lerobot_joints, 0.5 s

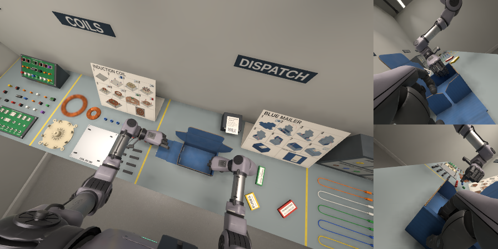R joints -3 -3 88 42 -91 -97, 321 -113 900, -3 15 -99, -10 98 16, 3, tips 15 34 124, 21 53 125, 5 52 125, -11 50 121, -29 52 109. L joints 1 18 82 82 -89 -97, 356 196 947, 0 -46 -89, -1 89 -46, 29, tips 15 -16 108, 24 -76 110, 5 -44 74, -11 -40 66, -27 -38 59. Torso joints 700. Base. Camera 214 16 1788, 35 10 -93, 28 -96 0
{"right_j1.pos": -3.2, "right_j2.pos": -3.4, "right_j3.pos": 88.1, "right_j4.pos": 42.3, "right_j5.pos": -91.1, "right_j6.pos": -96.8, "right_grip.pos": 4, "right_thumb_x.pos": 15.2, "right_thumb_y.pos": 34.0, "right_thumb_z.pos": 123.7, "right_index_x.pos": 20.9, "right_index_y.pos": 53.0, "right_index_z.pos": 125.2, "right_middle_x.pos": 5.0, "right_middle_y.pos": 51.7, "right_middle_z.pos": 124.6, "right_ring_x.pos": -11.1, "right_ring_y.pos": 50.3, "right_ring_z.pos": 121.2, "right_little_x.pos": -29.1, "right_little_y.pos": 51.9, "right_little_z.pos": 108.5, "left_j1.pos": 0.9, "left_j2.pos": 17.9, "left_j3.pos": 81.5, "left_j4.pos": 82.4, "left_j5.pos": -88.7, "left_j6.pos": -97.2, "left_grip.pos": 30, "left_thumb_x.pos": 15.5, "left_thumb_y.pos": -15.9, "left_thumb_z.pos": 108.4, "left_index_x.pos": 23.6, "left_index_y.pos": -76.4, "left_index_z.pos": 109.9, "left_middle_x.pos": 5.0, "left_middle_y.pos": -43.6, "left_middle_z.pos": 74.3, "left_ring_x.pos": -11.3, "left_ring_y.pos": -40.3, "left_ring_z.pos": 65.9, "left_little_x.pos": -27.1, "left_little_y.pos": -37.7, "left_little_z.pos": 59.2, "t1.pos": 700.5, "forward.pos": 0.0, "left.pos": 0.0, "turn_left.pos": 0.0}

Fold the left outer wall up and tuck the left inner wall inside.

{"right_j1.pos": -2.9, "right_j2.pos": -2.4, "right_j3.pos": 87.0, "right_j4.pos": 44.8, "right_j5.pos": -90.7, "right_j6.pos": -97.5, "right_grip.pos": 0, "right_thumb_x.pos": 17.6, "right_thumb_y.pos": 64.6, "right_thumb_z.pos": 109.6, "right_index_x.pos": 19.0, "right_index_y.pos": 34.9, "right_index_z.pos": 116.4, "right_middle_x.pos": 5.0, "right_middle_y.pos": 43.2, "right_middle_z.pos": 120.8, "right_ring_x.pos": -11.1, "right_ring_y.pos": 45.5, "right_ring_z.pos": 119.1, "right_little_x.pos": -29.7, "right_little_y.pos": 51.6, "right_little_z.pos": 108.5, "left_j1.pos": 7.4, "left_j2.pos": 18.8, "left_j3.pos": 63.4, "left_j4.pos": 81.9, "left_j5.pos": -89.0, "left_j6.pos": -109.5, "left_grip.pos": 30, "left_thumb_x.pos": 15.4, "left_thumb_y.pos": -16.0, "left_thumb_z.pos": 108.6, "left_index_x.pos": 24.3, "left_index_y.pos": -76.4, "left_index_z.pos": 110.2, "left_middle_x.pos": 5.0, "left_middle_y.pos": -43.6, "left_middle_z.pos": 74.7, "left_ring_x.pos": -11.3, "left_ring_y.pos": -40.3, "left_ring_z.pos": 66.0, "left_little_x.pos": -27.1, "left_little_y.pos": -36.9, "left_little_z.pos": 59.2, "t1.pos": 700.3, "forward.pos": 0.0, "left.pos": 0.0, "turn_left.pos": 0.0}
